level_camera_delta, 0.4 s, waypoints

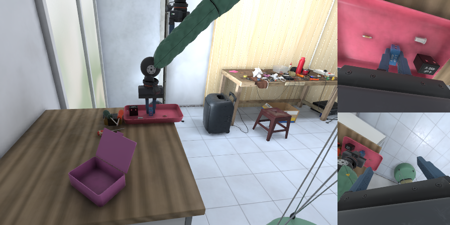R 54 99 1017, 0 100 0, 59 0 81, 110. L -70 409 814, 0 100 -1, -99 0 -15, 19. Camera 434, 2 45 89, 100 -4 0

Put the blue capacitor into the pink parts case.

R500500500500500500500 L496456495500500500481
